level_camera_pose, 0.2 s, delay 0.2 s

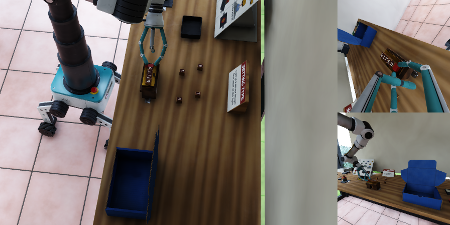R -50 1468 1051, -8 72 -69, 8 70 71, 50, tips 0 54 154, 18 10 200, -17 10 200. Base. Camera 1568, 1 87 49, 100 -2 0
R487867513492572431508570571050t500500500i500500500m500500500 B500500500

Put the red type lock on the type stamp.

R487868511492571430507571570050t500499500
